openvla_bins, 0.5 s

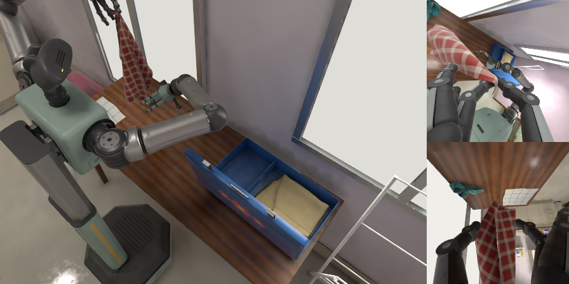R -268 -229 1587, -54 7 84, -64 61 -47, 60, tips 0 -40 145, 23 102 130, 0 38 146, -23 99 132. L -410 -558 1350, 67 62 41, 65 -23 -73, 0, tips 0 8 145, 23 -77 146, 0 -7 148, -23 -78 145. Base. Camera 1452, 0 -60 -80

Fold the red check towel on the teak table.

127 127 128 128 128 128 121 128 128 128 128 128 128 128 128 128 128 128 128 127 127 128 128 131 131 0 128 128 128 128 128 128 128 128 128 128 128 128 128 128 128
